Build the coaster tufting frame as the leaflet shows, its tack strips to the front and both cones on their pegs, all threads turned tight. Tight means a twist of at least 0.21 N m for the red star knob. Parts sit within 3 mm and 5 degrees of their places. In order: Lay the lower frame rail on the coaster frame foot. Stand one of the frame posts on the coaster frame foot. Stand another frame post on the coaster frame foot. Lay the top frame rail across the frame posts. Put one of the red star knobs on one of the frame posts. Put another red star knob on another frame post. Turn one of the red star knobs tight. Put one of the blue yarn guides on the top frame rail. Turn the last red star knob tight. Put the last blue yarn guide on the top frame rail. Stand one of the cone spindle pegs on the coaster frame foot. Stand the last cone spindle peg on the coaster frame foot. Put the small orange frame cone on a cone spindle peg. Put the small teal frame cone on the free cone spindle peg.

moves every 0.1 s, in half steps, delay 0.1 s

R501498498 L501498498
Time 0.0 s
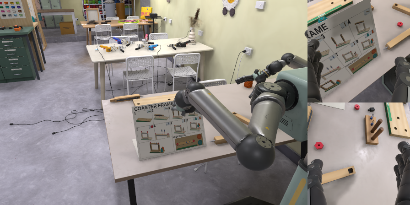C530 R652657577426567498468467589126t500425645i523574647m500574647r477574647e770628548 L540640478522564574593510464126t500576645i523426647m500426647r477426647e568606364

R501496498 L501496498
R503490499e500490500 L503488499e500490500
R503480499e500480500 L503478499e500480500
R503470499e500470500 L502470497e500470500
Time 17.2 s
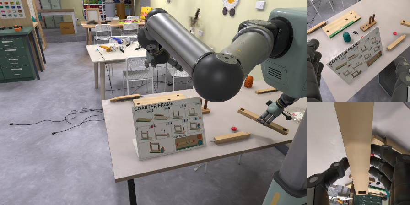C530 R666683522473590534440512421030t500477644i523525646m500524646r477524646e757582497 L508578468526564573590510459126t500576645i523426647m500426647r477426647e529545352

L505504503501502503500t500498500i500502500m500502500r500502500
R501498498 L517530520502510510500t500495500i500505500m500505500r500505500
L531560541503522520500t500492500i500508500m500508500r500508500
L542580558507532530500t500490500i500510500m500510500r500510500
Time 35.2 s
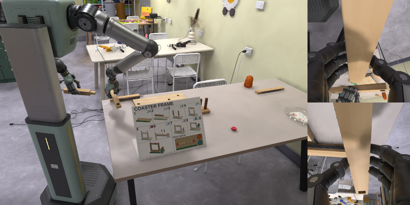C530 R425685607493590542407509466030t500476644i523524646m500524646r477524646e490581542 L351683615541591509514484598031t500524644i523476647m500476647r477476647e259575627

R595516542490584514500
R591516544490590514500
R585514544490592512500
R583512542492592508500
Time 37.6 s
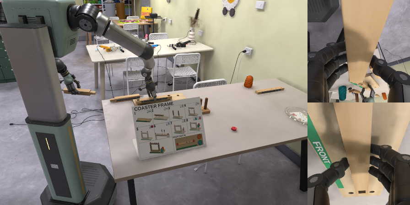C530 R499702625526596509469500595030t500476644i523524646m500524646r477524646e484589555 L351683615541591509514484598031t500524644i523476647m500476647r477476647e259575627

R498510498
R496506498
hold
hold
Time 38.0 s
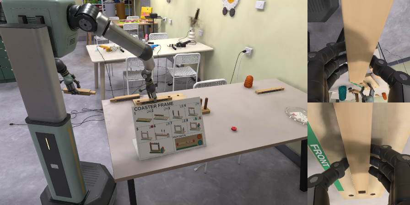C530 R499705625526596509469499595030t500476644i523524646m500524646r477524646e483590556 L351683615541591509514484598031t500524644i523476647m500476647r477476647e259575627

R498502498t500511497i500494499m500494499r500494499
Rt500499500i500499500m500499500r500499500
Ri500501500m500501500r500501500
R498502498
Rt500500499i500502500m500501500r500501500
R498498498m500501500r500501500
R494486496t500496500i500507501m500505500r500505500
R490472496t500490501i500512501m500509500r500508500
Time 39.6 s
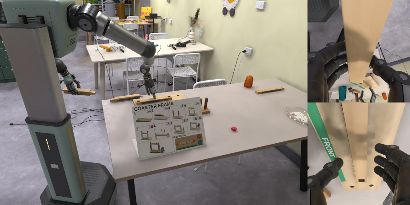C530 R496694624526596509468500595055t500463645i523536646m500535647r477535646e487586552 L351683615541591509514484598031t500524644i523476647m500476647r477476647e259575627

R442488519496430498500
R438486521496412498500m500502500e510480506
R442488521496408498500t500499500
R448490521496404500500
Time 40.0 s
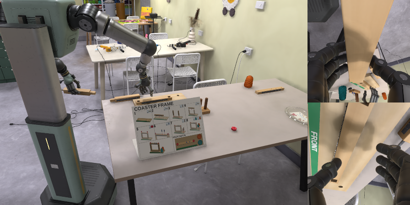C530 R485692628520596519424503565061t500460645i523538646m500539647r477539646e488583552 L351683615541591509514484598031t500524644i523476647m500476647r477476647e259575627

R450492517498404500500
R454492515498404498500
R454492517498404498500
R456492517498404500500
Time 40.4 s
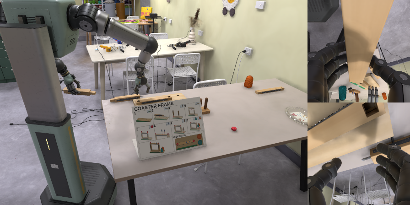C530 R474691632505597525400505499061t500460645i523538646m500539647r477539646e490580554 L351683615541591509514484598031t500524644i523476647m500476647r477476647e259575627

R456494517500404500500
R456494517500406500500
R456494517498406500500
R456494519498406500500
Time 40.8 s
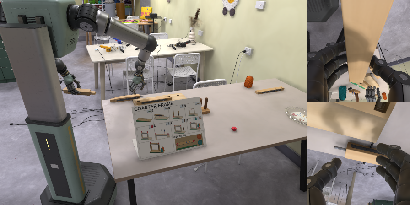C530 R465690636488597520426505433061t500460645i523538646m500539647r477539646e488579559 L351683615541591509514484598031t500524644i523476647m500476647r477476647e259575627

R452496521498406500500
R446500521496406500500
R444504521496408500500e450498591
R444514519498416498500
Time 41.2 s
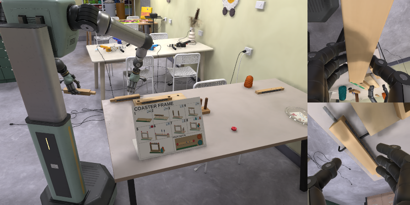C530 R453691641478597505489502401061t500460645i523538646m500539647r477539646e482579574 L351683615541591509514484598031t500524644i523476647m500476647r477476647e259575627

R452520515498430498500
R468514507498458498500
hold
hold
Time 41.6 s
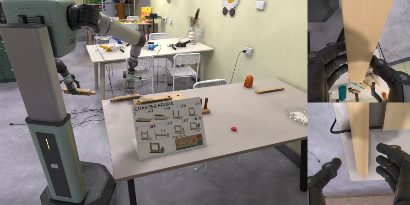C530 R445694644479598494531500405061t500460645i523538646m500539647r477539646e472580589 L350683615541591509514484598031t500524644i523476647m500476647r477476647e259575627

R500500496500500500500
hold
hold
hold
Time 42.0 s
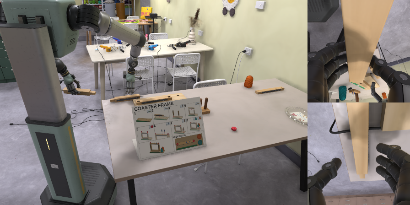C530 R445694644479598494531500405061t500460645i523538646m500539647r477539646e471580589 L351683615541591509514484598031t500524644i523476647m500476647r477476647e259575627

hold
R498496496
R496496496
hold
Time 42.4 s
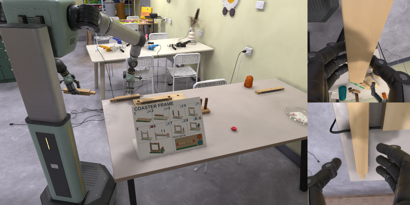C530 R445694644479598494531500405061t500460645i523538646m500539647r477539646e471580589 L351683615541591509514484598031t500524644i523476647m500476647r477476647e259575627

hold
hold
R496530494500500498500t500503500i500497500m500497500r500497500
R494560490t500505500
R492564488502500498500t500501500i500499500m500499500r500499500
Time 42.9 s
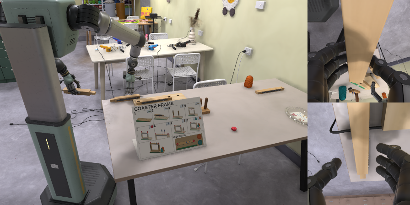C530 R445696643480598494531500405061t500460645i523538646m500538647r477539646e470581589 L351683615541591509514484598031t500524644i523476647m500476647r477476647e259575627

R492550494t500502500i500499500m500499500r500499500
R492536496m500499500r500499500
R494524496
R496512496r500499500
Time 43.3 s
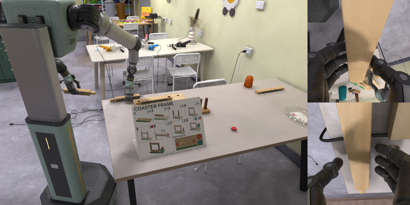C530 R443708642480598494531500405056t500462645i523536646m500536647r477537647e464588591 L351683615541591509514484598031t500524644i523476647m500476647r477476647e259575627

hold
hold
R500498498
hold
Rt500502500i500498500m500498500r500498500
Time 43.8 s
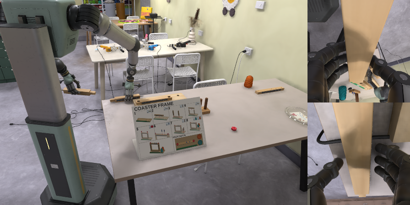C530 R443710642481598494531501405055t500463645i523536646m500536647r477536647e462589591 L351683615541591509514484598031t500524644i523476647m500476647r477476647e259575627

Rt500505500i500495500m500495500r500495500
Rt500509500i500492500m500491500r500492500
Rt500511500i500489500m500489500r500489500
Rt500508500i500492500m500493500r500492500
Rt500508498i500496499m500496499r500496499
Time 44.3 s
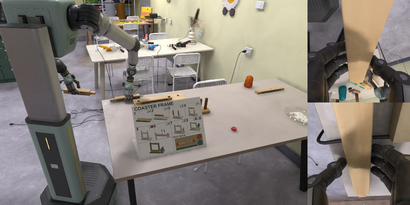C530 R443710642481598494531501405038t500471645i523527647m500527647r477527647e462589591 L351683615541591509514484598031t500524644i523476647m500476647r477476647e259575627

Rt500516495i500493498m500492498r500493498
Rt500524490i500488496m500487496r500488496
R498496498t500525489i500487496m500486495r500487496
R498488498t500525490i500485496m500484496r500485496
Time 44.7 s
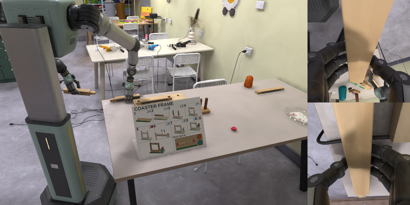C530 R443710642481598494531501405030t500476644i523525646m500525646r477525646e462589591 L351683615541591509514484598031t500524644i523476647m500476647r477476647e259575627

R500478498t500524490
R500470498
R500462498
R498450500t500523491i500486496m500485495r500486496
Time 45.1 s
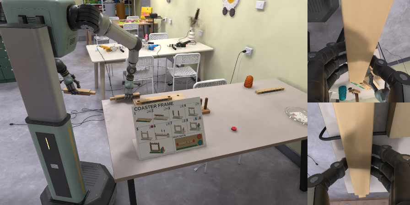C530 R443706642481598494531501405030t500477644i523524646m500524647r477524646e465587590 L351683615541591509514484598031t500524644i523476647m500476647r477476647e259575627

R500446498
R500464498t500522492m500486496
Ri500487497r500487497
Rt500522492
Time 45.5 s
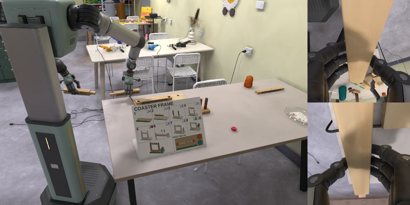C530 R443697642481598495531501405030t500476644i523524646m500524647r477524646e471582588 L351683615541591509514484598031t500524644i523476647m500476647r477476647e259575627

Rt500521492m500487496
R504494498500500498500i500488496r500488496
R534478495502500488500
R568460491506500478500t500520493i500489497m500488497r500489497
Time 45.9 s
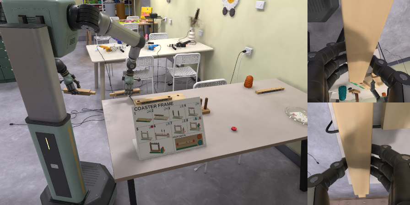C530 R444697642482598494531500405030t500476644i523524646m500524647r477524646e471582588 L351683615541591509514484598031t500524644i523476647m500476647r477476647e259575627

R588448490511500466500
R596444490513500458500
R596444490515500452500
R592446490515500448500
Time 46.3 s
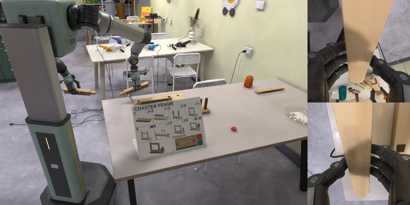C530 R465686640509600503531500405030t500476644i523524646m500524647r477524646e480574582 L351683615541591509514484598031t500524644i523476647m500476647r477476647e259575627

R586450492515500446500
R582452492515500446500
R582452492515500446500
R582454490515500446500t500519493
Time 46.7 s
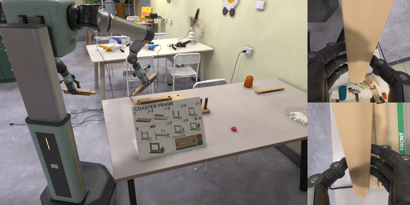C530 R485675639547587514530499405030t500476644i523524646m500524647r477524646e485569578 L351683615541591509514484598031t500524644i523476647m500476647r477476647e259575627

R586456490517502446500
R588456490517502446500
R592454490517500446500
R594456492515500448500
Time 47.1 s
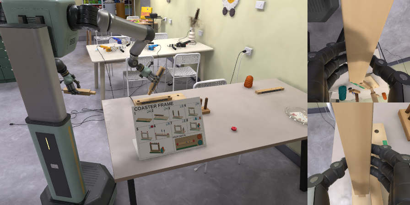C530 R505665638576560523529499404030t500476644i523524646m500524647r477524646e486569577 L351683615541591509514484598031t500524644i523476647m500476647r477476647e259575627

R604458490515500450500
R602464490513500454500
R588482492511500464500
R562502495508500478500
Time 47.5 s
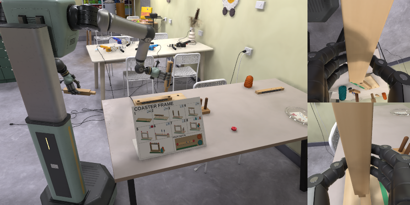C530 R527657636592528527529499404030t500476644i523524646m500524647r477524646e486567577 L351683615541591509514484598031t500524644i523476647m500476647r477476647e259575627

R534504497504500488500
hold
R496498498
hold
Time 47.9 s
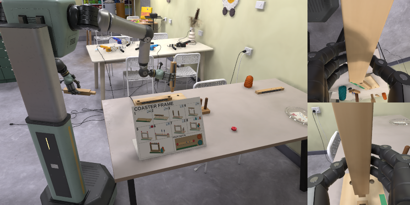C530 R534657636594520528529499404030t500476644i523524646m500524647r477524646e483569581 L351683615541591509514484598031t500524644i523476647m500476647r477476647e259575627

R496500498
R482516494
R468534489500498500500
R470538489
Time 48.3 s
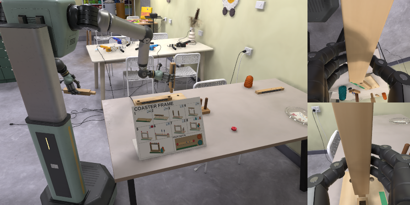C530 R531661635594521528529499404030t500476644i523524646m500524647r477524646e483570581 L351683615541591509514484598031t500524644i523476647m500476647r477476647e259575627

R480530494
R490520496
R494516496
R498512498
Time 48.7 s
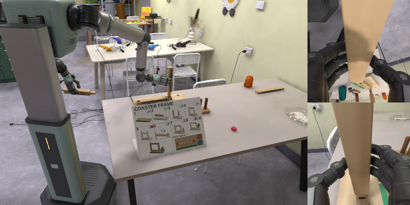C530 R528667634594520529530499405030t500476644i523524646m500524647r477524646e479576582 L351683615541591509514484598031t500524644i523476647m500476647r477476647e259575627

R498508498
R498506498
R496508498
hold
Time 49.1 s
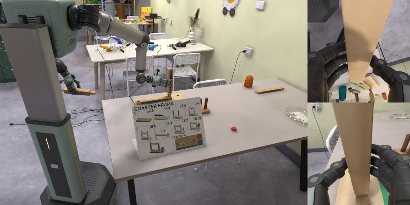C530 R528670634593521529530499405030t500476644i523524646m500524647r477524646e477578583 L351683615541591509514484598031t500524644i523476647m500476647r477476647e259575627

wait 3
Lt500482494i500512496
hold
R498494498t500518494m500488496
hold
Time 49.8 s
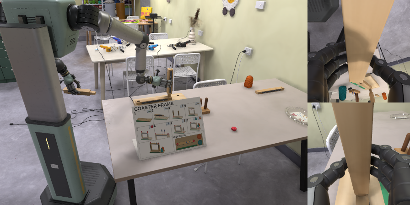C530 R528670634593521529530499405030t500476644i523524646m500524647r477524646e477579583 L351683615541591509514484598031t500524644i523476646m500476647r477476647e259575627

hold
hold
R500506496
R500516496
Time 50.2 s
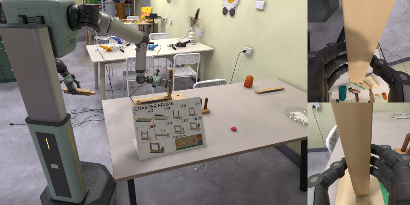C530 R528670634593521529530499405030t500476644i523524646m500524646r477524646e477579583 L351683615541591509514484598031t500525644i523476646m500476647r477476646e259575627

R498522496
R496522498
R498520498
R498518498 Li500511497
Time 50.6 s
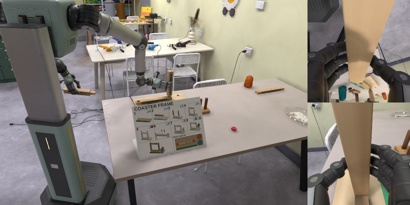C530 R528675634594520529530499405030t500475645i523524646m500524646r477523646e474582584 L351683615541591509514484598031t500525644i523476646m500476647r477476647e259575627

R498516498
R498510498
hold
hold
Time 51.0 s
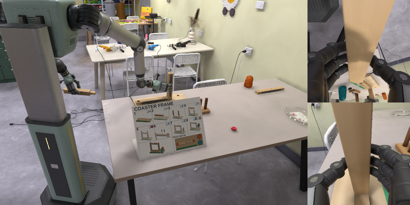C530 R529678634594520529530499405030t500475645i523524646m500524646r477523646e471586585 L351683615541591509514484598031t500525644i523476646m500476647r477476646e259575627

hold
Rt500514496i500492498m500492498r500492498
Rt500505499i500497499m500497499r500497499
Rt500499500i500501500m500501500r500501500
hold
R498502498t500499500i500501500m500501500r500501500
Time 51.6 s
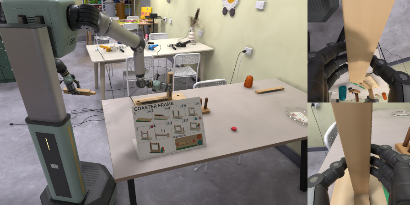C530 R529679634594520529530499405033t500474645i523525646m500525647r477524646e471586585 L351683615541591509514484598031t500525644i523476646m500476647r477476646e259575627

R496500496i500501500m500501500r500501500
R484494494t500497500i500503500m500503500r500503500
R468490487t500493500i500507500m500506500r500506500
R446484481t500489500i500509500m500509500r500509500
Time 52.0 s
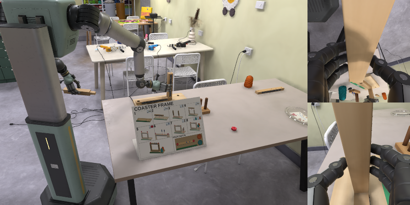C530 R527679633593521529530499405036t500473645i523526646m500526647r477526647e471586584 L351683615541591509514484598031t500525644i523476646m500476647r477476646e259575627

R434476479500500502500t500490500i500509500m500509500r500509500
R444444483502496514500e549454473
R464414487505492528500i500503500e575408465
R484410494505490532500e573386467
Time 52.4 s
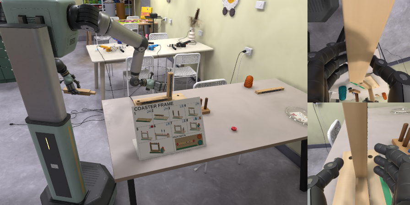C530 R515673630592525530531501405055t500463645i523536646m500535647r477535647e478581580 L351683615541591509514484598031t500525644i523476646m500476647r477476646e259575627

R498426496503490528500e557386473
R504436498503490526500e543388471
R504438496503492528500e535394459
R504442494503492530500e538414421
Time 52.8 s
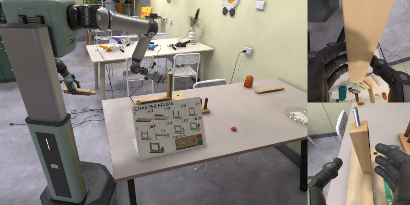C530 R513657629581544538537512408057t500461645i523537646m500537647r477536647e491556572 L351683615541591509514484598031t500525644i523476646m500476647r477476646e259575627

R506444496503490530500e538446379
R508440498503490530500e529476363
R510426500503488536500e517500342
R512416504503486542500e501518346
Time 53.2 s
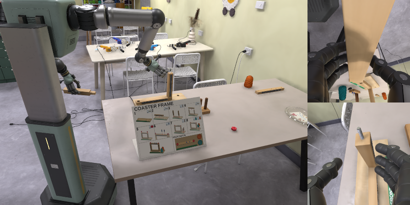C530 R515645629567560544539522411058t500461645i523537646m500537647r477537647e499543548 L351683615541591509514484598031t500525644i523476646m500476647r477476646e259575627

R514406504503486544500e494522378
R516406500499488540500e491508430
R512438496498494524500
hold
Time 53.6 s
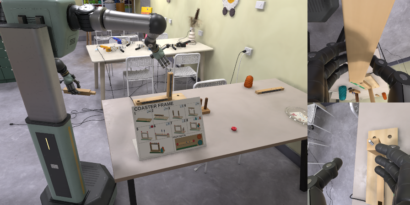C530 R517627630540577550539536415058t500461645i523537646m500537647r477537647e499547522 L351683615541591509514484598031t500525644i523476646m500476647r477476646e259575627

R500494500500500502500
hold
hold
hold
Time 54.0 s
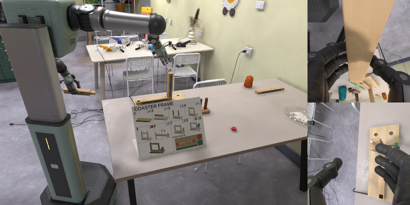C530 R518624630536578550538537415058t500461645i523537646m500537647r477537647e498547521 L351683615541591509514484598031t500525644i523476646m500476647r477476646e259575627

hold
B497499497
B489496487
B478491471
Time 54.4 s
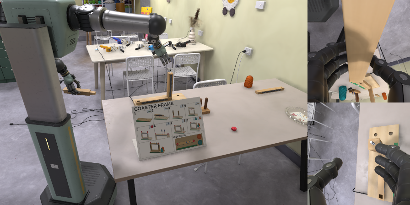C530 R518624629537578550537537415058t500461645i523537646m500537647r477537647e498547520 L351683615541591509515484598031t500525644i523476646m500476647r477476646e260575627

B466486457
B455482444
B448480436
B445480431
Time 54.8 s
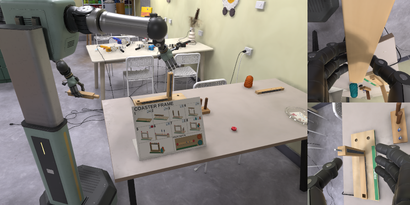C530 R531624594543578545527537411058t500461645i523537646m500537647r477537647e499547487 L364683600542591504526484595031t500525644i523476646m500476647r477476646e275575623

B445480431
B448481434
R492496510 B454483440
B463486452
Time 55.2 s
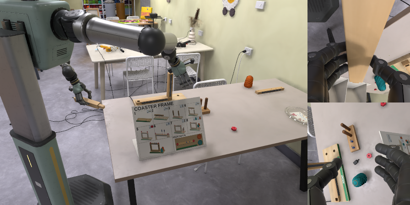C530 R545624529551578536508537408058t500461645i523537646m500537647r477537647e491547433 L383682570541591496546484587031t500525644i523476646m500476647r477476646e300575612

B474489466
B486494482
hold
hold
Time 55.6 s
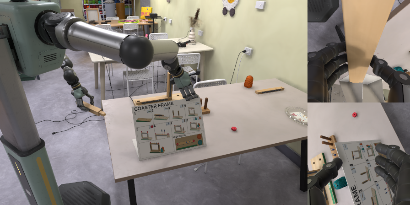C530 R546624494555578530498538407058t500461645i523537646m500537647r477537647e483546406 L389682553541591492555483582031t500525644i523476646m500476647r477476646e312575604

hold
hold
hold
hold
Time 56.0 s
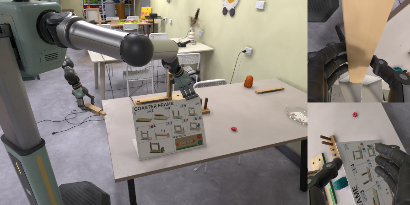C530 R547624497555578530498537407058t500461645i523537646m500537647r477537647e483546406 L390683555541591491555484582031t500525644i523476646m500476647r477476646e312575604

hold
hold
hold
hold
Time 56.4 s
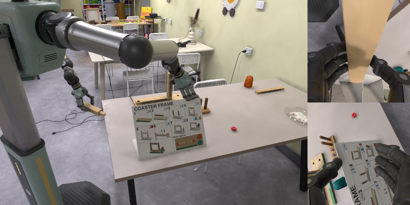C530 R547624495555578530497537407058t500461645i523537646m500537647r477537647e483546405 L390683554541591491555484582031t500525644i523476646m500476647r477476646e312575604

L527486521510514493500
L557472544522528486500
L575464560532540479500
L580464565540550477500
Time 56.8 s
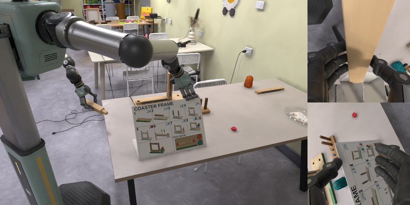C530 R546624496555578530498537407058t500461645i523537646m500537647r477537647e482547405 L396680559545589494562475574031t500524644i523476646m500476647r477476646e314573605

L579464563549554478500e522484505
L580462565557558476500e523488503
L574464561560558477500e520496500
L573464559563556480500e524494500
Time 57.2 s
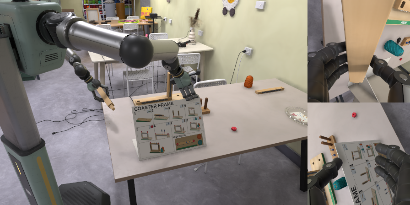C530 R547624496554578530498537407058t500461645i523537646m500537647r477537647e483547406 L414672574558581504577443530031t500524644i523476646m500476647r477476646e320568607

L573466559567552483500e524506496
L575466560570552486500e528508494
L575468560574550489500e532510492
L576466562576548488500
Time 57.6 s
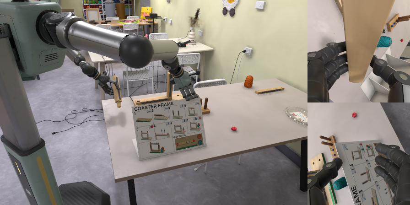C530 R547624496555578530497537407058t500461645i523537646m500537647r477537647e482547405 L431665588571569514569435467031t500524644i523476646m500476647r477476646e325568606

L576468562575542490500
L582466566575538492500
L585474567571532497500
L582480566563526498500
